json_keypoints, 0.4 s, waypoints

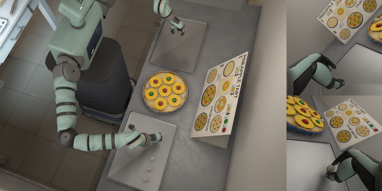R 558 -364 54, 0 0 -100, 84 54 0, 10, tips 12 23 104, 12 55 105, 6 37 59. L 503 242 135, 0 0 -100, -100 0 0, 24, tips 13 -14 105, 13 -65 106, 5 -37 62. Base. Camera 694 -605 1293, -20 34 -92, 94 32 -9
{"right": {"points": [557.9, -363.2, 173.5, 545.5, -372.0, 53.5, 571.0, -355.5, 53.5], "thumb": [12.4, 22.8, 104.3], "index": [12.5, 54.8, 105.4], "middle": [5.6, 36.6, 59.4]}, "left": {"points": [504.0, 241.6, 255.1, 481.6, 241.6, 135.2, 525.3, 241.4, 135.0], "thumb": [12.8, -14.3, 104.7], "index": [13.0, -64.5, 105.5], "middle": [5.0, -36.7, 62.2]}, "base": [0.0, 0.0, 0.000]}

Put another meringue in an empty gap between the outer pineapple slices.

{"right": {"points": [522.6, -205.8, 191.5, 513.6, -211.6, 71.6, 530.6, -201.1, 71.5], "thumb": [12.6, 26.7, 103.6], "index": [12.6, 51.0, 104.6], "middle": [5.5, 36.4, 60.0]}, "left": {"points": [504.2, 242.2, 254.8, 481.8, 242.0, 134.9, 525.5, 241.8, 134.7], "thumb": [13.3, -14.2, 104.7], "index": [13.0, -65.2, 105.5], "middle": [5.2, -36.3, 61.8]}, "base": [-0.2, 0.0, 0.000]}
